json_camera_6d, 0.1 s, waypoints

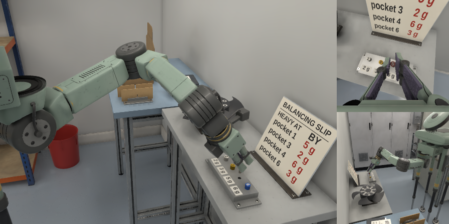R 193 128 753, 51 57 64, 51 40 -76, 12. Camera 535, 1 -89 -45
{"arm": {"position": [0.193, 0.128, 0.753], "rotation": [0.692, -0.717, 0.083, 0.507, 0.400, -0.764], "gripper": 0.012}}

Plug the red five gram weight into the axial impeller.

{"arm": {"position": [0.184, 0.082, 0.760], "rotation": [0.690, -0.718, 0.089, 0.508, 0.394, -0.766], "gripper": 0.000}}
